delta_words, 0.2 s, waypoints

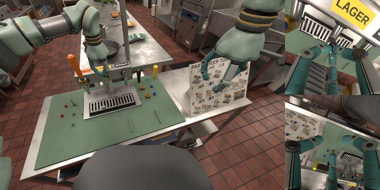R 229 238 271, 0 100 0, -99 0 -17, 45, tips 0 -31 146, 26 16 146, -26 15 146. L -193 355 467, 0 100 0, 21 0 98, 4, tips 0 9 146, 9 -5 146, -9 -5 146. Base. Head 0 48. Camera 1383, 0 75 67, 100 0 0

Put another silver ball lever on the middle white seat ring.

R right 0 open 1t500501500i500500500m500500500 L down 1 away 1 close 4t500493497i491505495m509505495 B500500500
